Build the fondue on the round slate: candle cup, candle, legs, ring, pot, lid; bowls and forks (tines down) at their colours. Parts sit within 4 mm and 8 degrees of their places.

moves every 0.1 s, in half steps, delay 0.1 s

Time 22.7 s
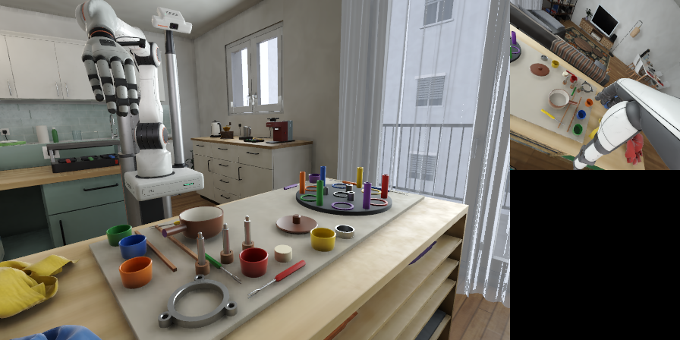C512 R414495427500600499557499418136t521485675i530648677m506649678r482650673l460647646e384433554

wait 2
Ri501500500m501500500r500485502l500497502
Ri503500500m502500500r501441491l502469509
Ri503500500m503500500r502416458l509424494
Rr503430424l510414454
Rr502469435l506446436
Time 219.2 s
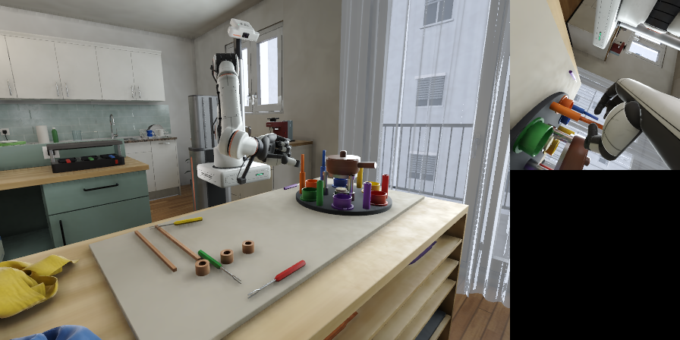C512 R540545487595529510490501599013t524542655i525590657m509563599r486558587l469556579e473453524

Rm500500503l501500502
Rm500500502r500500503l501500502
R500500502m500500502r500500503l501500502
Rr500500503 B500499500
Rr500500503l501499502 B501494500
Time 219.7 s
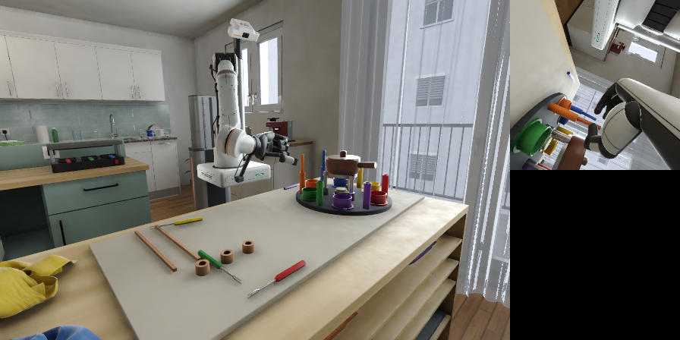C512 R538544487595529510489501599012t524543655i525590657m509562605r486558591l470556583e472453524

Rr500499502 B502484500
B503472500
B504460500
B505451500
B506444500
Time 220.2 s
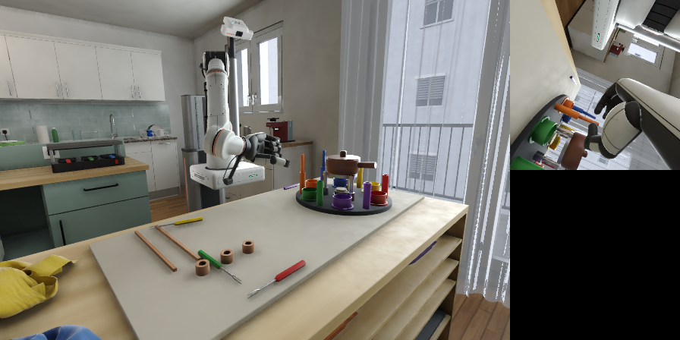C512 R528544478595529510489501599012t524543655i525590657m509562605r486557594l470555585e464453517

B506439500
B507435500
B507435500
B507437500
B506440500
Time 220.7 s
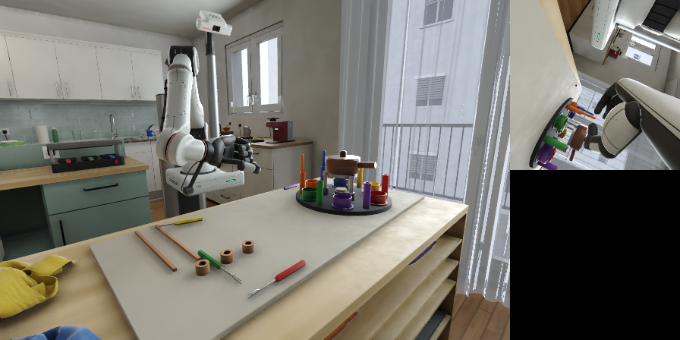C512 R502544455595529510489501599012t524543655i525590657m509562605r486557594l470555585e438453495

B505444500
B505452500
B504462500
B503473500
B502484500
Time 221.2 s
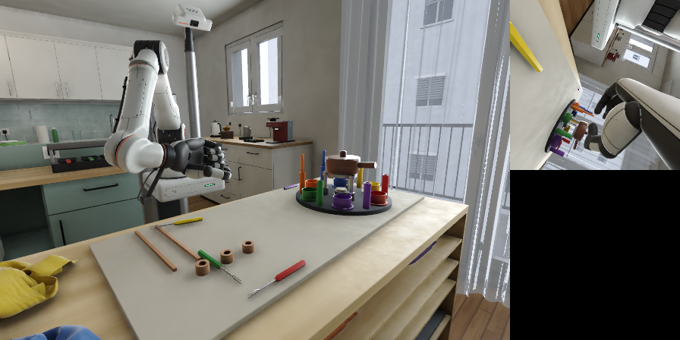C512 R482544438595529510489501599012t524543655i525590657m509562605r486557594l470555585e417453477

hold
hold
hold
hold
hold
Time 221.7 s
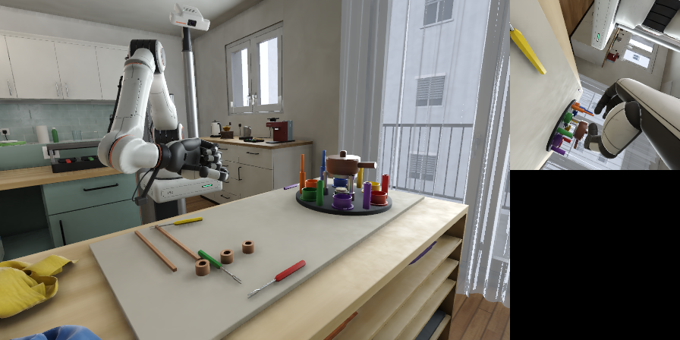C512 R480544437595529510489501599012t524543655i525590657m509562605r486557594l470555585e414453474

R509498515494494498500
R520496531488486493500
R534494548478478491500
R541496558469468486500
R550496569459456482500
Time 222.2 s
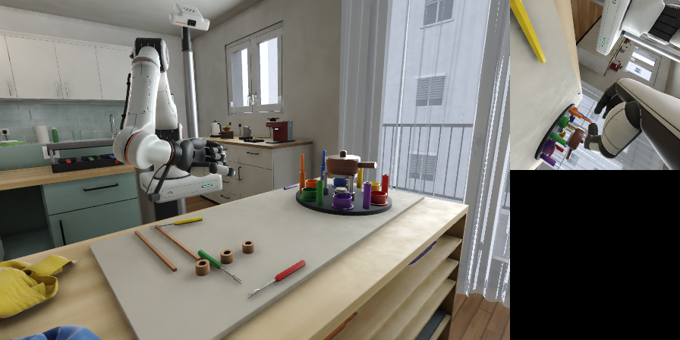C512 R486543445595525519477514596012t524543655i525590657m509562605r486557594l470555585e417451477

R556496575449448477500
R558494573445444477500
R554492569445442477500
R555492567443442477500
R551492563445444477500
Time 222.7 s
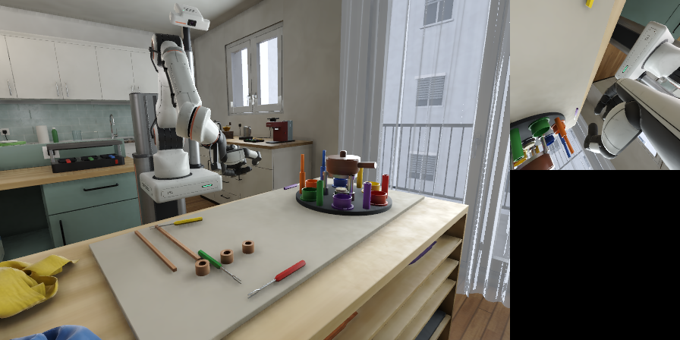C512 R501543465581524553445562556012t524543655i525590657m509562605r486557594l470555585e427445489

R551490563445442475500
R549490563443442475500
R549488563443444475500
R549488563443446477500
R549488565441444475500
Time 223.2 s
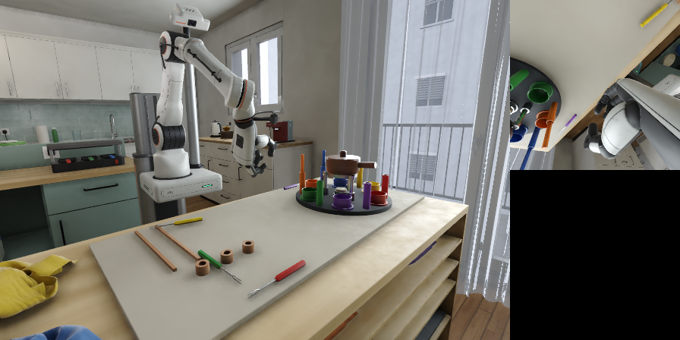C512 R513542483553542574452586485012t524543655i525590657m509562605r486557594l470555585e429438507

R547490565443444475500
R547494567445446475500
R546500569445446475500
R546512571443446475500
R544524570443446473500
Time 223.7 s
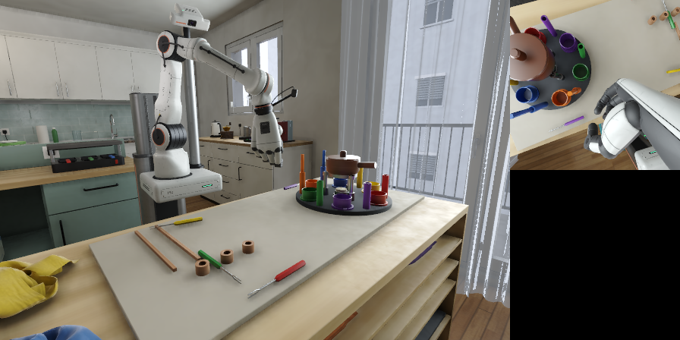C512 R526542501526571565496568427012t524543655i525590657m509562605r486557594l470555585e421433524

R541538566445446473500
R533550558449450475500
R524554545457460480500
R514552533467468482500
R507548520475474485500
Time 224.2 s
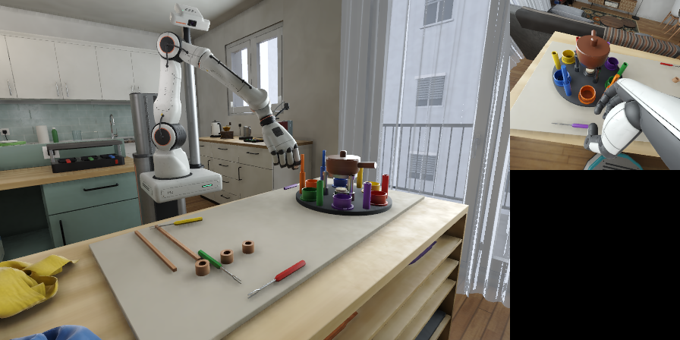C512 R536555515518591536545525414012t524543655i525590657m509562605r486557594l470555585e419433529

R503544512481480489500
R502540508484486491500
R500534504486488491500
R496534502488490493500
R498532502490490493500
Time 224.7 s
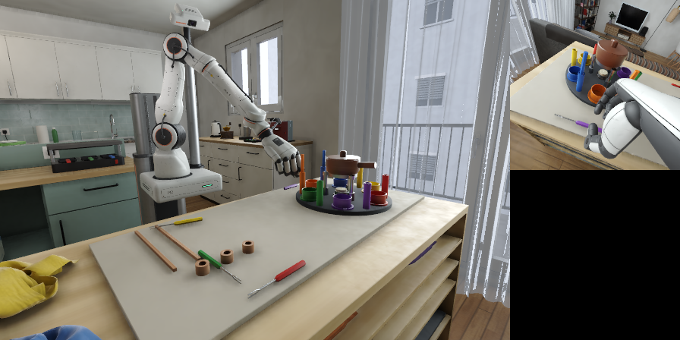C512 R537566518521595524562506422012t524543655i525590657m509562605r486557594l470555585e425434530

R498530502490492495500
R498526500492494496500
R498520500
R498510498
hold
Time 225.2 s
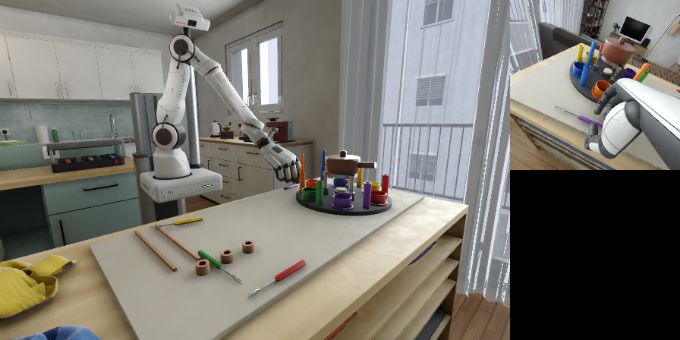C512 R537573519522596519567500425012t524543655i525590657m509562605r486557594l470555585e431435530

hold
hold
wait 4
R498510500t500504500i500495500
R498522500t500505500i500494500
R498524502
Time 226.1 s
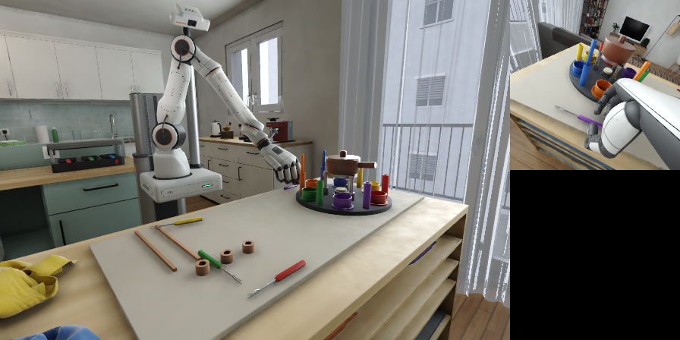C512 R537575518522596519566500425009t524545655i525588657m509562605r486557594l470555585e432435530

R498516502500500498500t500503500i501494500
R498508500t500502500i501494500
Rt500502499i501494499
Rt500503499i501494499
Rt500504500i501494500
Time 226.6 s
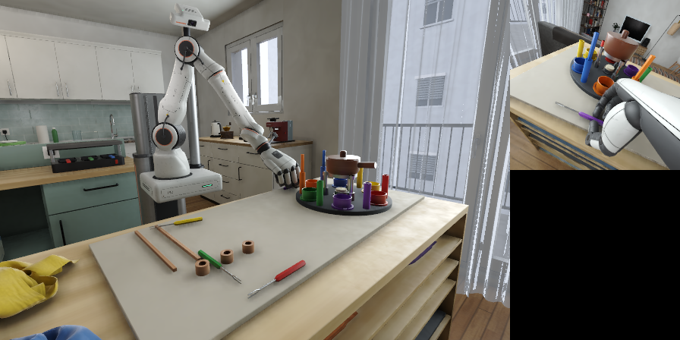C512 R538578519523595519566499425000t525550654i526580657m509562605r486557594l470555585e436437530

Ri500495500
Rt500499500i500499499
Rt500501498i500497497m500500499r500500499l500500499
Rt501504498i501496497m500500496r500500496l500500496
Rm500499495l501500496
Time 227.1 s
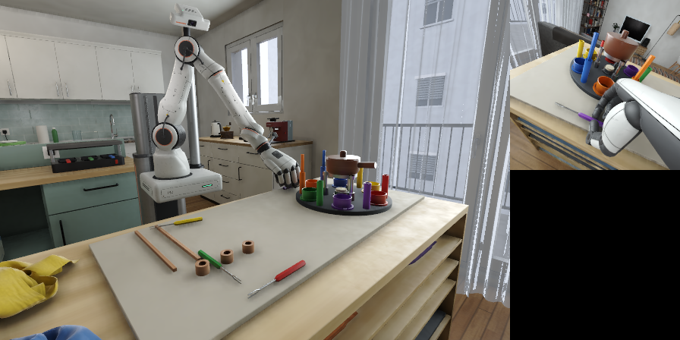C512 R538578519523595519566499425000t524551654i527576656m509562605r486557593l470555584e436437530

Rt501506498i501495498m500500495r500500496l501501496
Rt500506497i500494497m500500495r500500496l501501496
Rt500504498i500496498m500500496r500500496
R498494500t500503499i500497499m500500496r500501496l501501497
R498480500m500501496l500501497
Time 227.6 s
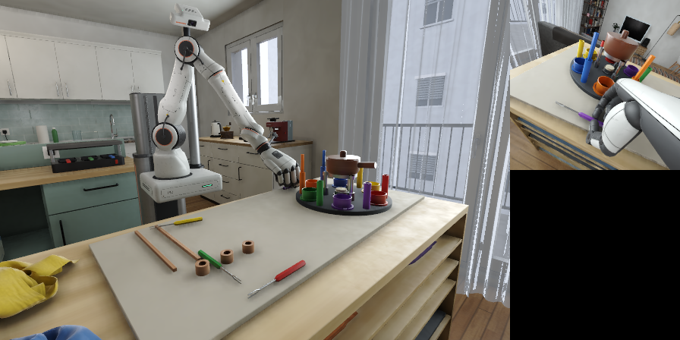C512 R538578519523595519566499425000t524551654i526576657m509561597r486557586l470556578e436437530

R498462500r499502498l500501498
R498444498m500501499r499502499
R500432496
R502424494
R504424494t501505498i501496498m500500499r500501499l500501499
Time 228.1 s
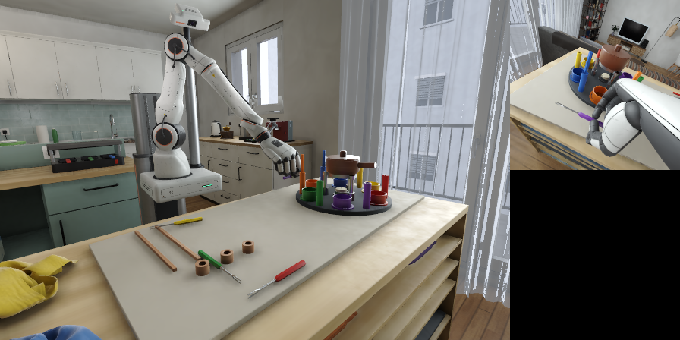C512 R538565518523595519566499425000t524551655i526576657m509563594r486559584l470557576e426434531

R507422488m500501498r500501497l500501498
R509420482502502502500t501506497i501495497m500501497l500501498
R511426479508508506500i501494497m500501497r500501497l500501498
R513438479518518509500
R513446475525526513500m500500498r499501498
